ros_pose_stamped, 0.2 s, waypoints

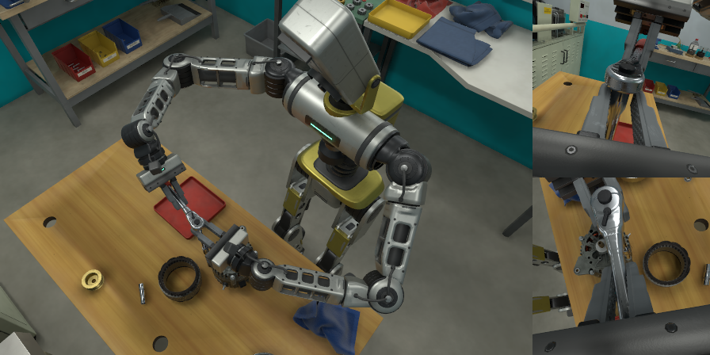R 474 -155 327, 2 63 -78, 100 -4 -1, 13. L 475 -71 306, 17 -99 1, -99 -17 1, 23. Base. Camera 655 383 1176, -39 -43 -82, -74 68 0
right_pose: {position: {x: 0.4742, y: -0.1547, z: 0.3266}, orientation: {x: -0.683, y: -0.650, z: -0.235, w: 0.234}}
right_gripper: {position: 0.0128}
left_pose: {position: {x: 0.4750, y: -0.0714, z: 0.3057}, orientation: {x: 0.542, y: -0.452, z: 0.541, w: 0.459}}
left_gripper: {position: 0.0228}
base: {forward: 0.0000, left: 0.0000, turn_left: 0.000}

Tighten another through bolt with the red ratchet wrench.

right_pose: {position: {x: 0.4734, y: -0.1540, z: 0.3276}, orientation: {x: -0.683, y: -0.650, z: -0.237, w: 0.235}}
right_gripper: {position: 0.0000}
left_pose: {position: {x: 0.4756, y: -0.0707, z: 0.3047}, orientation: {x: 0.541, y: -0.452, z: 0.541, w: 0.458}}
base: {forward: -0.0001, left: -0.0001, turn_left: 0.000}
